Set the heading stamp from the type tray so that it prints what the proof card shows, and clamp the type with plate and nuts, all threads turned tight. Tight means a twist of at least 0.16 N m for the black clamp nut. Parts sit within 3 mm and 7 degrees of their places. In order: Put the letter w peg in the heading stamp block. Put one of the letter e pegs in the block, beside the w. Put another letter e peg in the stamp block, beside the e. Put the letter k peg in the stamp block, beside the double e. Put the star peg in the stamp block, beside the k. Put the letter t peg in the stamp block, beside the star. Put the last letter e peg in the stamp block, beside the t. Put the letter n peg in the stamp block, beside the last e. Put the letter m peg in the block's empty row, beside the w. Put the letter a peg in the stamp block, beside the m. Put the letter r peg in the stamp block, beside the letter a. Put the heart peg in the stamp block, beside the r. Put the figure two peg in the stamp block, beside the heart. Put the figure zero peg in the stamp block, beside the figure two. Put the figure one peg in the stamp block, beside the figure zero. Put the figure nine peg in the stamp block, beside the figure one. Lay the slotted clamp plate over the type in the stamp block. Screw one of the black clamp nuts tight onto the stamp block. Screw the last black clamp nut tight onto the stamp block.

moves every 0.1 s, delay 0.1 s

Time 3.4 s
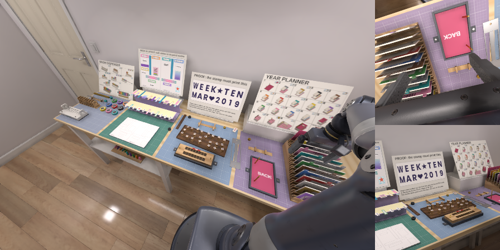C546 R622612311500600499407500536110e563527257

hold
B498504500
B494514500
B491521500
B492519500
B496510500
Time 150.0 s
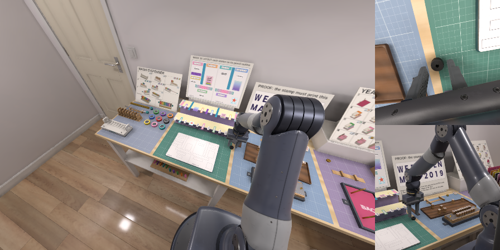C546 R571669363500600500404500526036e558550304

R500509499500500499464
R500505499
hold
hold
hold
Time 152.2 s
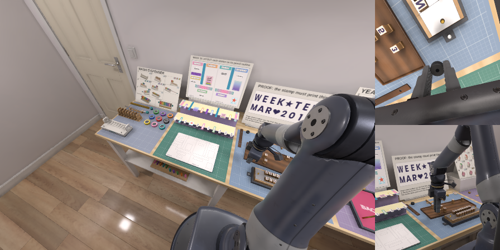C546 R584657331500600500450500413023e560535279

R512501471499466500500
R508501481499476499500
R504502489500486499500
R502502494500494500500
R501500498
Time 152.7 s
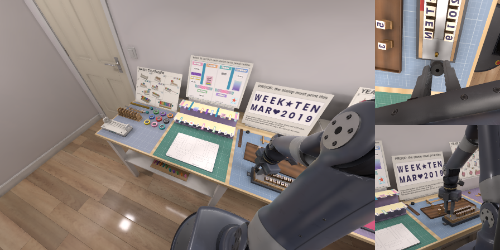C546 R589657317500600500504500400023e561532272

hold
hold
R501500500
R502501500
R504502500
R505503500
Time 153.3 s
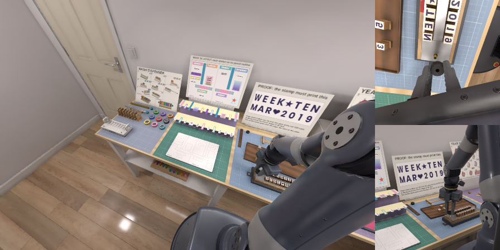C546 R590658317500600500506500400023e562533272

R505503500
R504503500
R504502500
R504502500
R502504500
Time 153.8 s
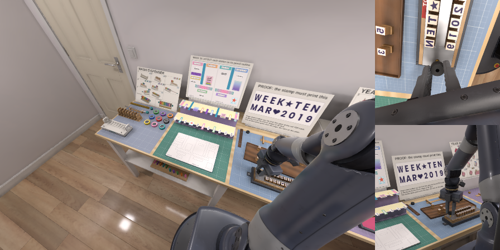C546 R592659317500600500506500400023e564534274

R501505500
R500505499
R500504499
R500504500
R500503500
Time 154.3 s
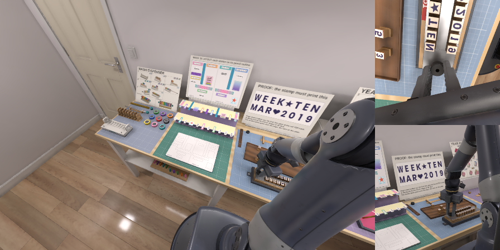C546 R593662317500600500506500400023e565535276

hold
hold
R500500499500521500500
R500500499500543500500
R500500499500550500500
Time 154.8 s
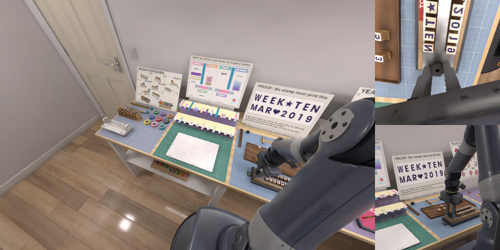C546 R593663317500600500492500400023e566535276

R500500499500551500500
R500500499500551501500
R500500500500552501500
R500500500500551500500
R500500500500551500500
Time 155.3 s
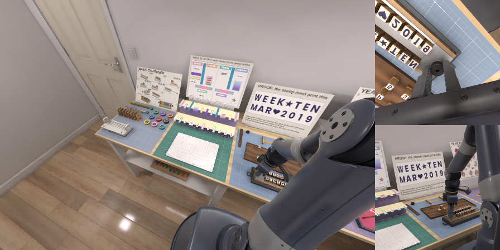C546 R593663317500600500414500449023e566535276

R500500499500551500500
R500500499500551500500
R500500499500552501500
R500500499500552501500
R500500500500551500500
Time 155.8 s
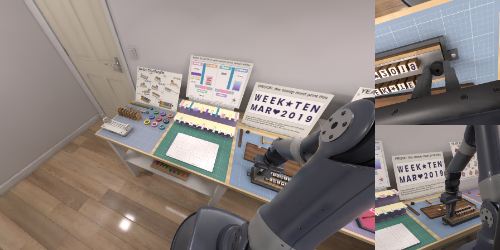C546 R593663317500600500410500543023e566535276

R500500500500550500500
R500500500500552501500
R500500499500552501500
R500500499500551500500
R500500499500551500500
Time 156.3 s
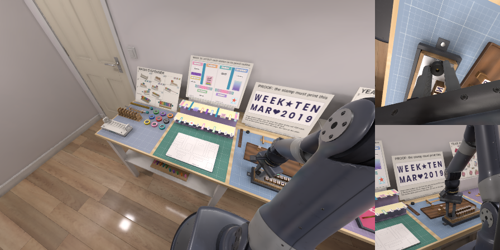C546 R593663317500600499485500599023e566535276

R500500500500552500500
R500500500500552500500
R500500500500551500500
R500500499500552500500
R500500499500552500500
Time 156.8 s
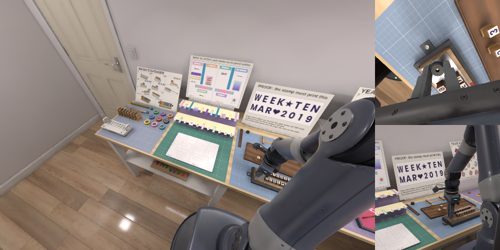C546 R593663317500600500573501569023e566535276

R500500499500551500500
R500500499500551500500
R500500499500547500510
R500500500500530500508
hold
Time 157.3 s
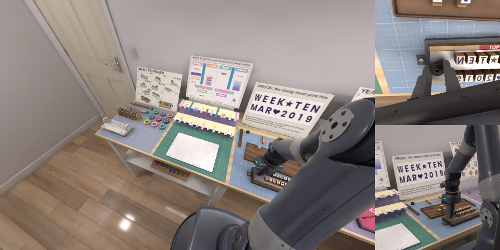C546 R593663317500600500598500480024e566535276

R501499500
R501499499500496500500
R500499499500478500500
R500500499500457500500
R500500500500448500500
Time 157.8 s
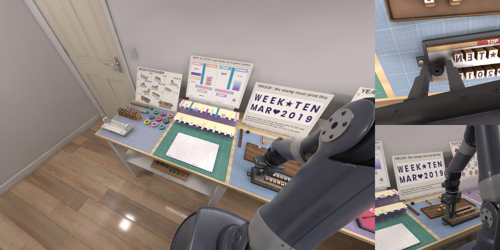C546 R593663317500600500599500485031e566535276

R500500500500447500500
R500500500500446500500
R500500499500446500500
R500499499501447500500
R500499499501445500500
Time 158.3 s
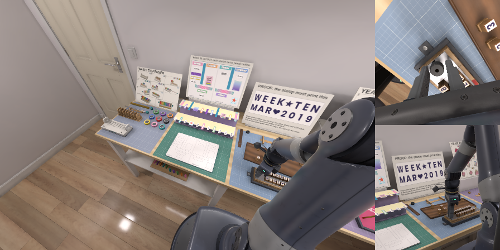C546 R593663317500600499566500575031e566535277

R500500500500446500500
R500500500500447500500
R500500500500447500500
R500499499500446500500
R500499499500446499500
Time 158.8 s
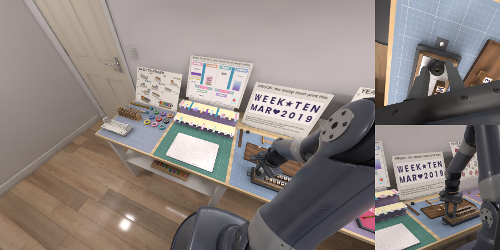C546 R593663317500600500470500595031e566535276

R500500499500447499500
R500500500500446500500
R500500500500446500500
R500500499500446500500
R500499499500447500500
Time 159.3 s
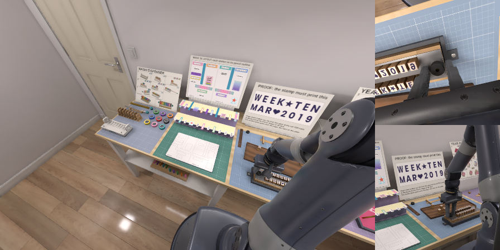C546 R593663317500600500403500523031e566535276

R501499500500446500500
R500500500500446500500
R500500499500446500500
R500500499500447499500
R500500499500446499500
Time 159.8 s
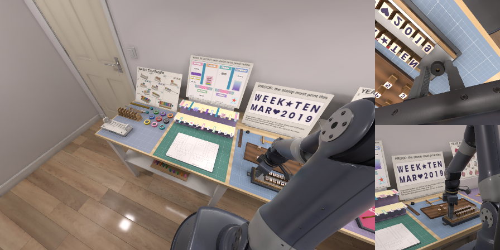C546 R593663317499600500429499430031e566535276

R500499500500446500500
R500499500500445500500
R500500500501446500500
R500500499500446500500
R500500499500450500500
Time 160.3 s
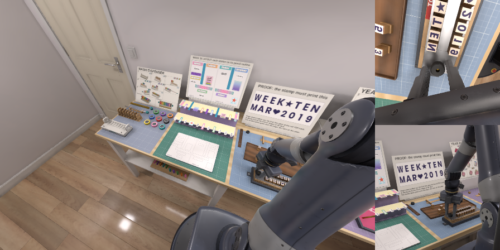C546 R593663317500600500523500403031e566535276

R500500500500468500500
hold
hold
R500499499500500500469
hold
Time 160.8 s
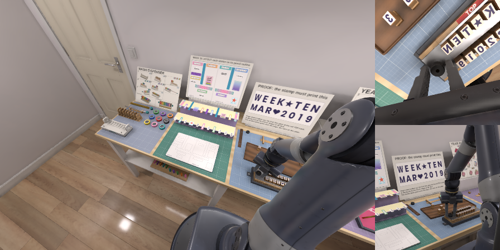C546 R593663317500600500566500424031e566535277

hold
hold
hold
hold
R500500500500523500500
R500500500500546500500
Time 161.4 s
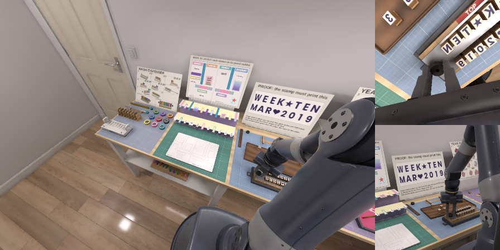C546 R593663317500600500566500425023e566535276

R500500500500553500500
R500500499500554500500
R500500499500554500500
R500500499500553500500
R500500500500555500500
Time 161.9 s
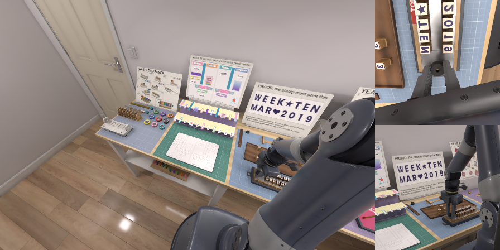C546 R593663317500600500477500403023e566535276

R500500500500555500500
R500500500500553500500
R500500500501553500500
R500500500501554500500
R500500500500553500500
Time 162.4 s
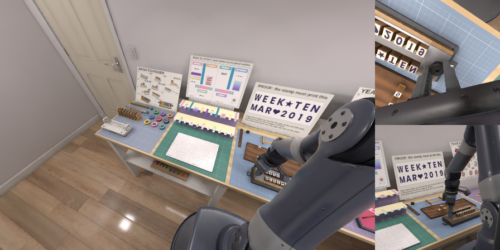C546 R593663317500600500405500470023e566535276

R500500500500554500500
R500500500500554500500
R500500500500553500500
R501500500501554500500
R501500499501554500500
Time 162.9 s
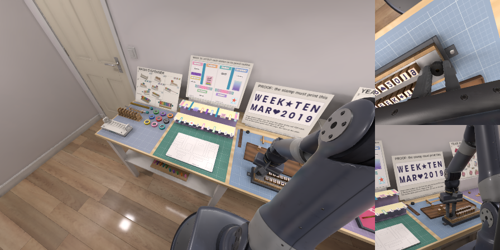C546 R593663317500600499424500565023e566535277

R501500499500554500500
R500500500500554501500
R500500500500554500500
R500500499500554500500
R501500499501555500500
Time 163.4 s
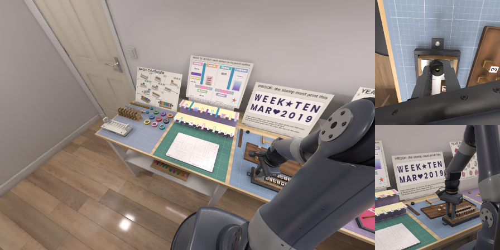C546 R593663317500600499515501599023e566535277

R501500499500553500500
R501500500500554500500
R500500500500554500500
R500500499500554500500
R500500499500554500500
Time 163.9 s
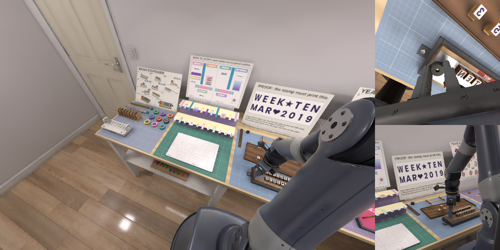C546 R593663317500600500593500538023e566535277

R500500499500550500510
R500500499500531500509
R500500499500511500500
hold
R500500500500496500500
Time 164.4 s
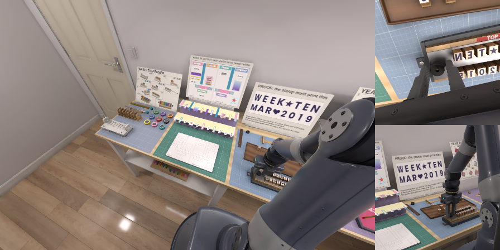C546 R593663317500600500595500470032e566535276

R500499500500477500500
R500499500500457500500
R500500500500447500500
R500500499500446500500
R501500499501447500500
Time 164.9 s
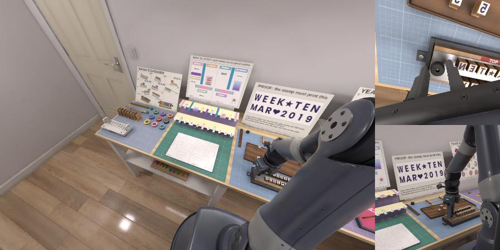C546 R593663317500600499597500524032e566535277

R501499499501445500500
R500499500500446500500
R499500500500447500500
R500500500500447500500
R500500499500446500500
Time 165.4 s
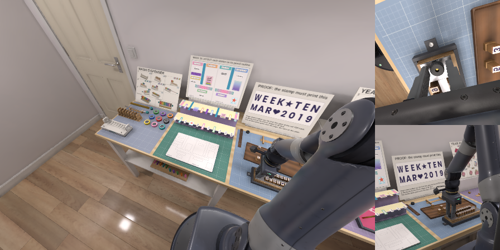C546 R593663317500600500531500595032e566535276

R500500499500446500500
R500500499500446500500
R500499500500446499500
R500499500500445499500
R500500499500446500500
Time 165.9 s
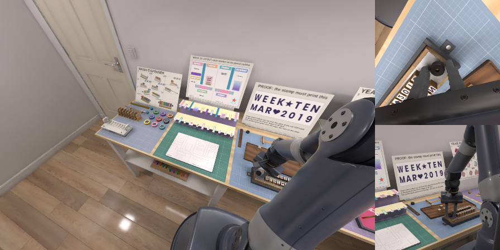C546 R593663317500600500435500576032e566535277

R501500499500446500500
R500500500500447500500
R500499500500447500500
R500499499500446500500
R500500499500446500500
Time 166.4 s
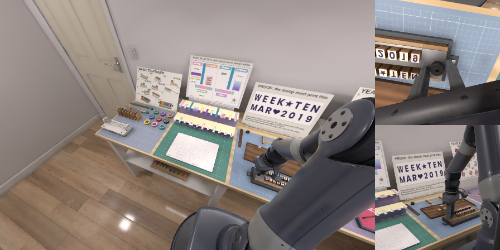C546 R593663317500600500401500484032e566535277

R500500499500446500500
R500500500500445500500
R500499500500447500500
R500500500501447500500
R500500499501447500500
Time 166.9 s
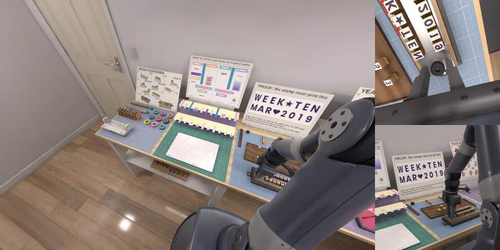C546 R593663317500600499463499407032e566535277

R500500499500446499500
R500499499500446499500
R500499500500450500500
R500500500500469500500
R500500499500489500500
